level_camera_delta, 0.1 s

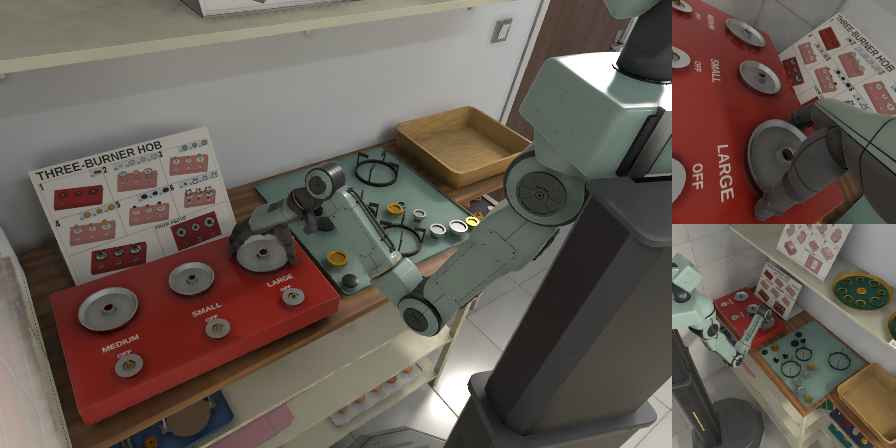R -93 821 823, 1 100 0, -99 1 16, 115, tips 21 -5 150, 30 146 139, 4 151 145, -13 52 67. Base. Camera 909, 6 65 76, 100 -9 0

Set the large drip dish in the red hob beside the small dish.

R500501500500500500500t499483494i500501499m500500499r500500500
